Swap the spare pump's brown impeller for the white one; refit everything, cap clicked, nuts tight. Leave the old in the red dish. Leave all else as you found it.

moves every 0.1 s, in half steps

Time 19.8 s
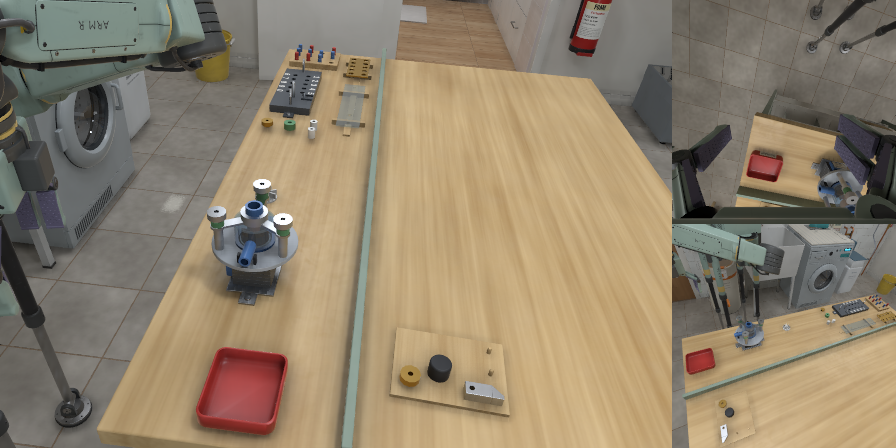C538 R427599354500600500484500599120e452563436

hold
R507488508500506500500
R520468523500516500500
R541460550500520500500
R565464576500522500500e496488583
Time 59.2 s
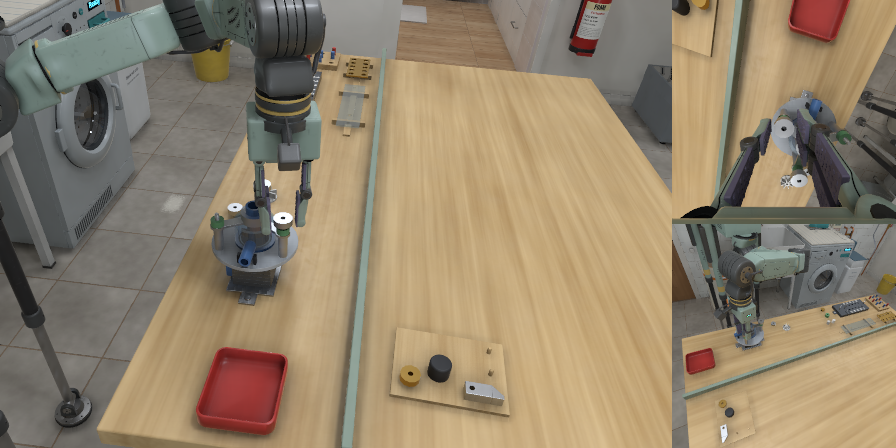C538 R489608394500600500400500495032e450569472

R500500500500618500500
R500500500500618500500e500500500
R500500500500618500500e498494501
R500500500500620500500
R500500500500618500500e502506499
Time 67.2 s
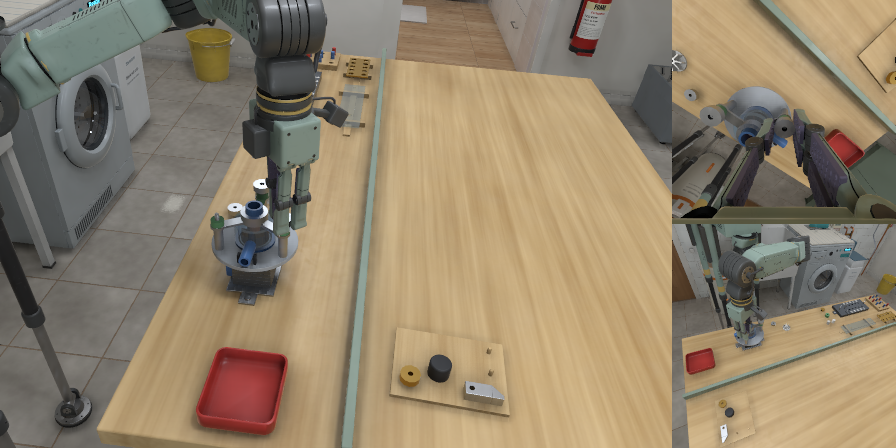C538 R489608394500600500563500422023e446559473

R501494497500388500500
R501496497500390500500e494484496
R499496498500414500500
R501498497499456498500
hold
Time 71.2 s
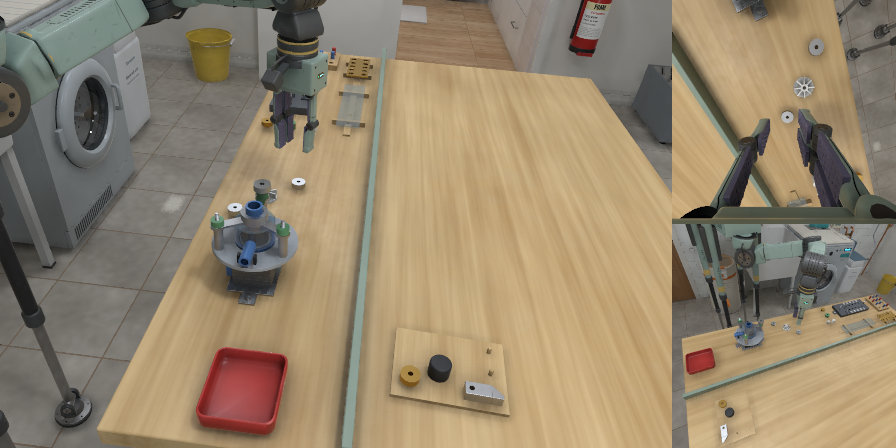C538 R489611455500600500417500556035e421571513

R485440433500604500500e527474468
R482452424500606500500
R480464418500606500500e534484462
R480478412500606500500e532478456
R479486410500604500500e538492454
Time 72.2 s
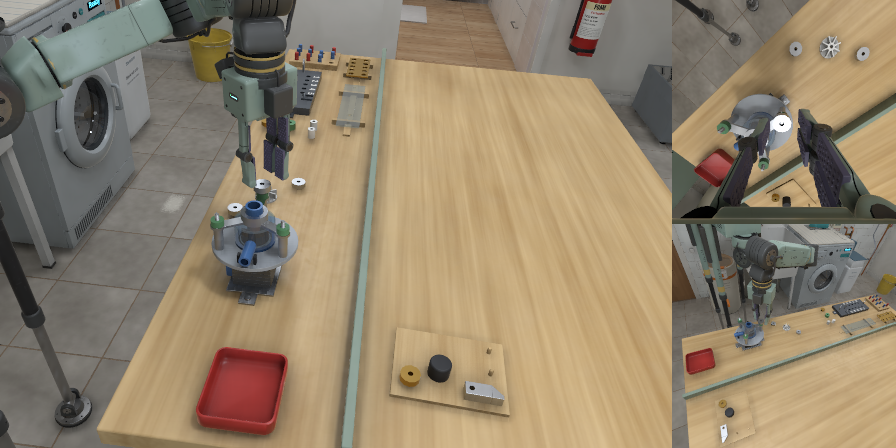C538 R480605414500600500574500567035e441571492

R498530492498514501465e499500503
R498516501
R500506500500498500500
hold
hold
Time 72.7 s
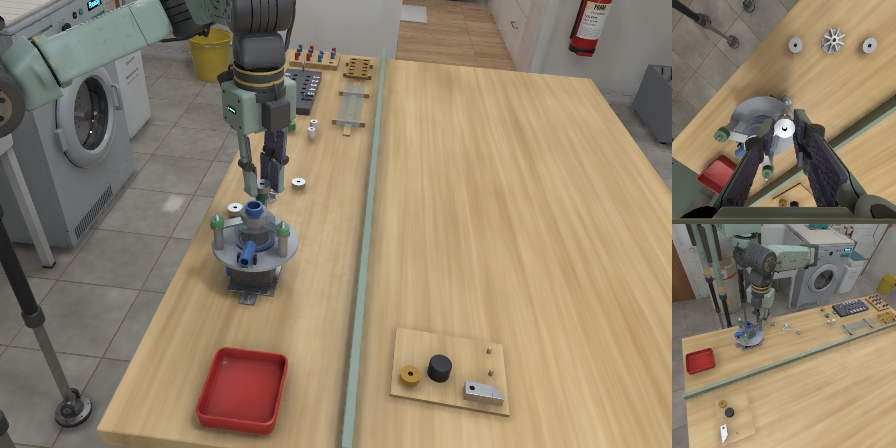C538 R479608414500600500575500566024e441571492

hold
R500500500500452500500
R500500500500404500500
R500498500500386500500
R500498500500384500500
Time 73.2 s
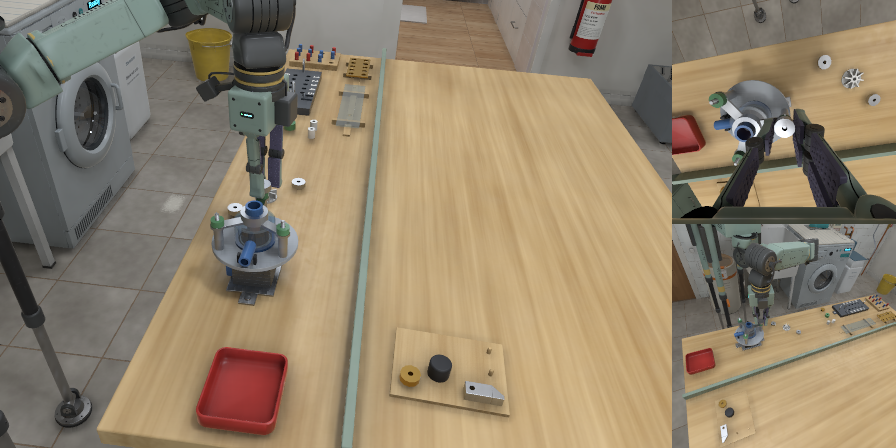C538 R480608414500600500518500598023e439566493

R500498500500386500500
R500498500500382500500
R500498500500384500500e492484501
R500498500500386500500e501504502
R498498501500384500500e501502502
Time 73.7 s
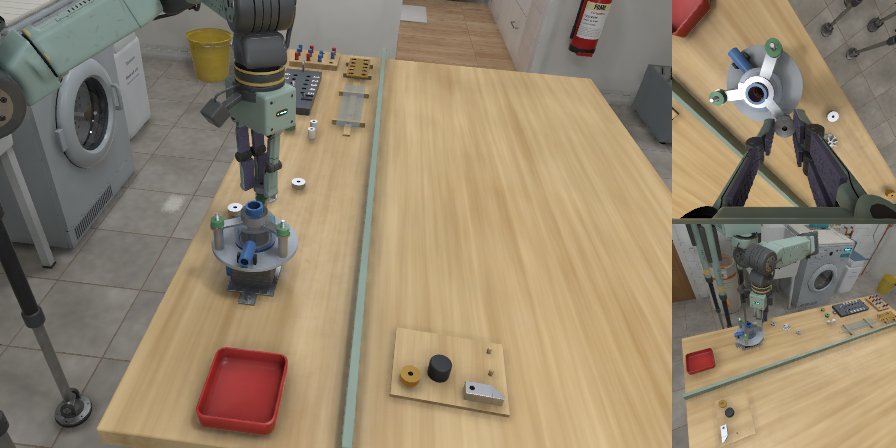C538 R480608414500600500421500561023e436561492

R498498501500384500500e500500500
R498498501500384500500e498498501
R497498499500386500500e500502500
R497498499500386500500e500498500
R499498498500384500500e500500500
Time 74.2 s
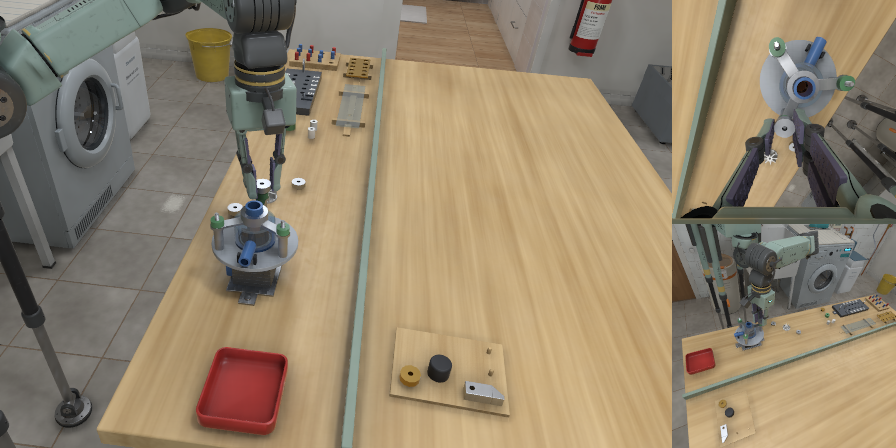C538 R480608415500600500409500459023e436560492

R499498498500386500500e498496501
R499498498500384500500e500500500
R499498498500382500500e498498501
R499498498500384500500e500500500
R499498498500382500500e499496498
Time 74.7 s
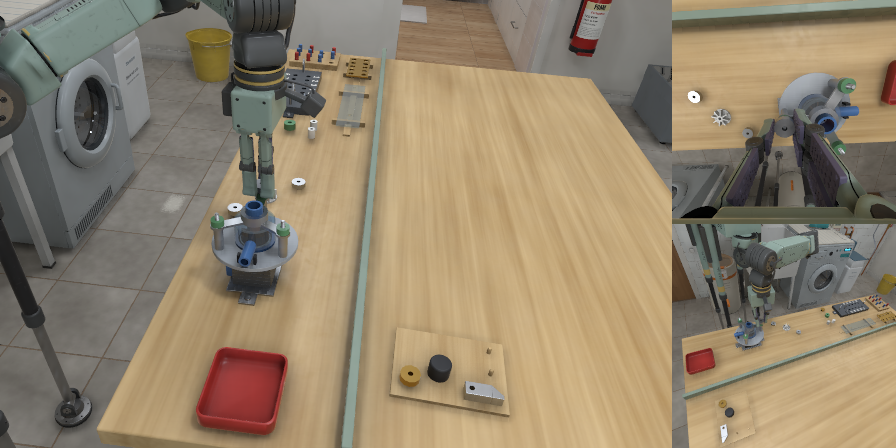C538 R479608415500600500494500400023e436560492

R499498498500386500500e504506499
R501498497500384500500e499498498
R501498497500386500500e502502499
R501498497500384500500e499496498
R501498497500384500500e502502499
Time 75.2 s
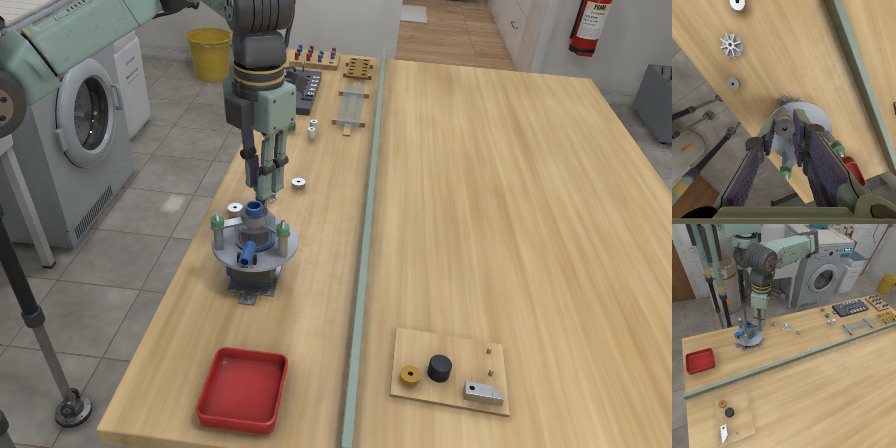C538 R479608415500600500586500448023e435560493

R501498497500382500500e497494499
R502498499500392500500
R502498499500434500500
R502500499500478500500
R502500499500496500500
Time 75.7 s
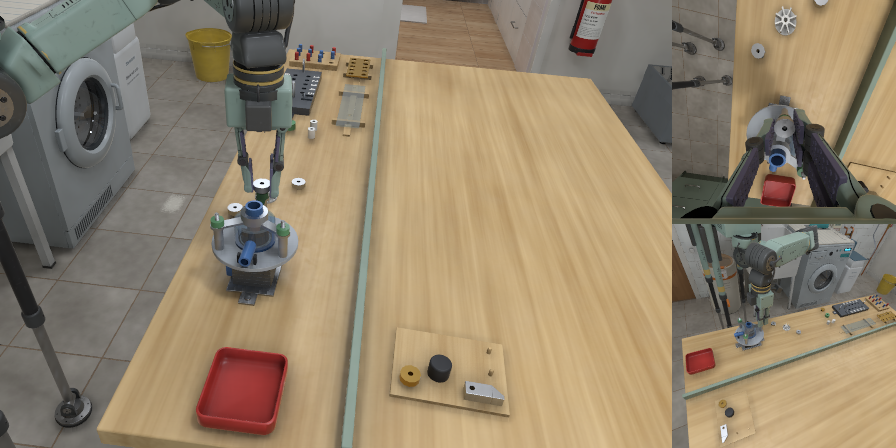C538 R479608414500600500600500509023e434557492

hold
R502500499500500500510
R502500499500500500509
hold
hold
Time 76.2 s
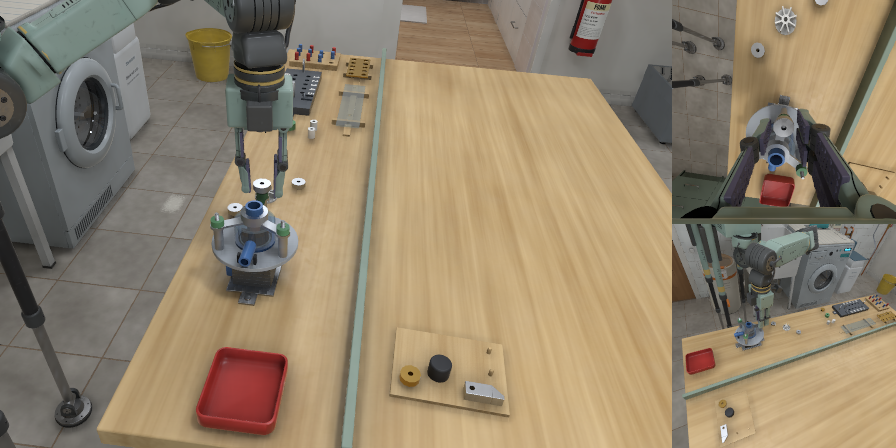C538 R480608414500600500600500509032e434556492

R500500500500510500500
R500500500500550500500
R500500500500592500500
R500500500500612500500e520544504
R500500500500616500500
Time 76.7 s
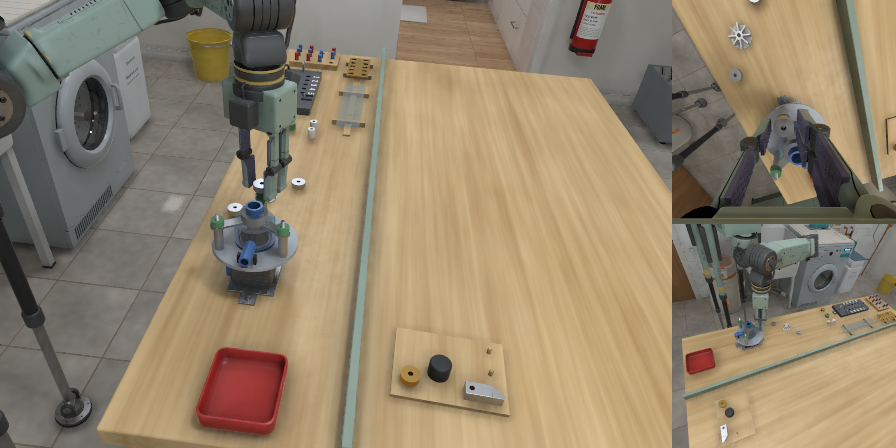C538 R480608414500600500583500444032e437563493

R500500500500614500500
R500500500500616500500
R500500500500614500500e504512501
R500500500500616500500
R500500500501616497500e496492501
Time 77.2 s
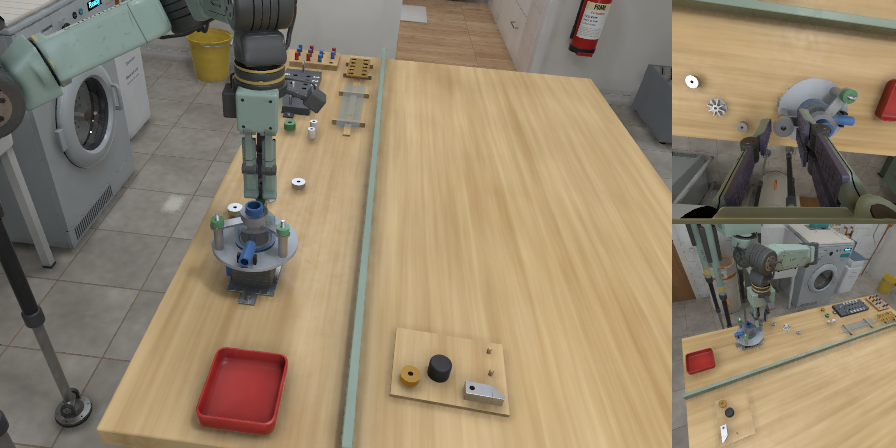C538 R479608414500600500489500401032e440569492

R500502500499618498500
R499500503500616500500e496494501
R500500500500616500500e498496501
R500498500500614500500e500498500
R499500498500614500500e501498497
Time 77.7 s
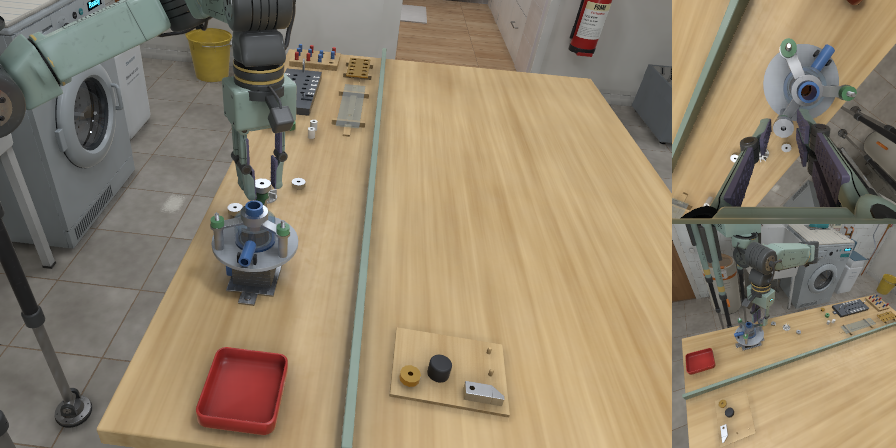C538 R479608414500600500407500463032e439568493

R500502500500616500500
R500500500500618500500e499496498
R500500500500616500500
R501498502500614500500e498496501
R500502500500616500500e500500500
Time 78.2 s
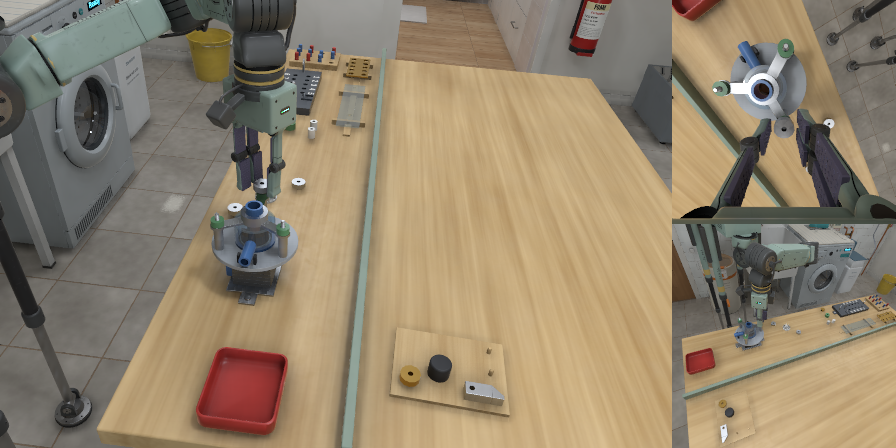C538 R480608414500600500425500566032e440569492

R500500500500616500500e498496501
R500500500500618500500e500500500
R501500502500616500500e502504499
R500500500500614500500e500500500
R500500500500608500468
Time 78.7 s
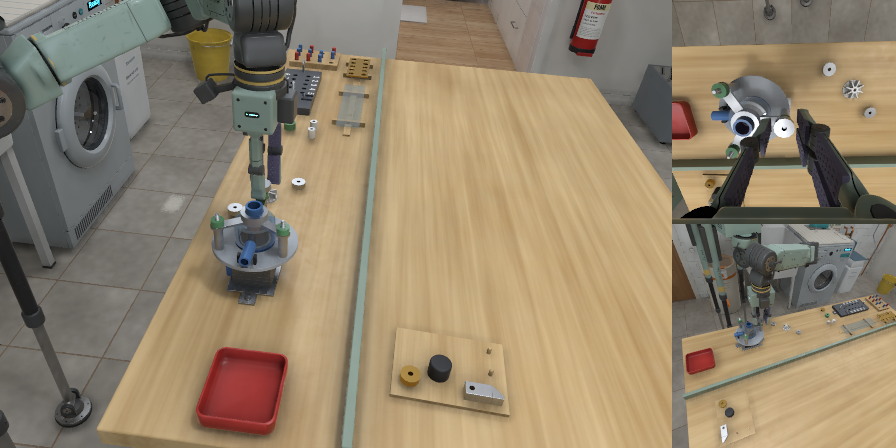C538 R480608414500600500524500597032e440569492

R500500500500568500500
hold
hold
R500500500500492500500
R500500500500452500500e490478503
